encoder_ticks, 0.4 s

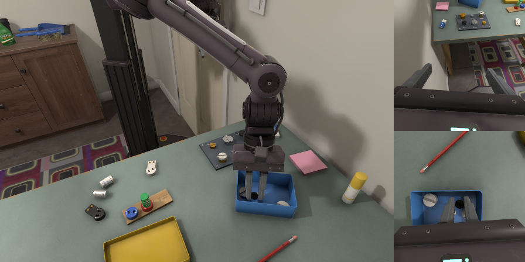R joints 78 53 -116 60 -55 -10 2, 532 -539 51, 6 -34 -94, -99 -17 0, 18. L joints -25 33 -18 137 -44 -39 -155, 327 12 175, 38 -65 -66, -88 -47 -4, 110. Torso joints 808. Camera 512 -910 548, -23 73 -64, 96 26 -5
2941,2657,733,2736,1417,1930,2074,18,1763,2421,1839,3610,1550,1609,284,110,808

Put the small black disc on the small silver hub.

3007,2750,706,2915,1448,1872,1938,0,1764,2421,1839,3610,1549,1609,285,110,808
